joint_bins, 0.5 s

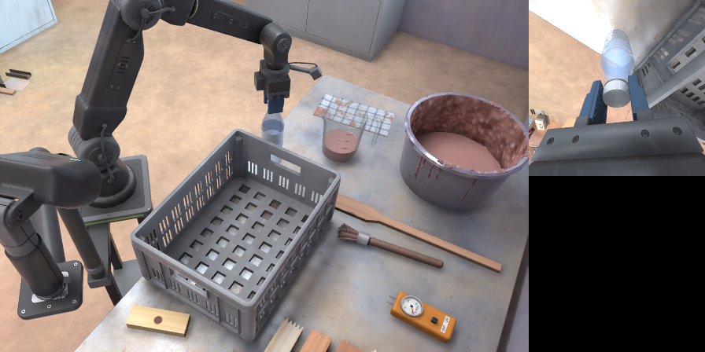R joints -20 23 98 0 59 20, 431 106 209, 0 0 -100, 0 -100 0, 31. Camera 176 -787 955, 17 65 -74, 97 -23 2

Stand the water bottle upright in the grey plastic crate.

128 115 109 128 160 128 0
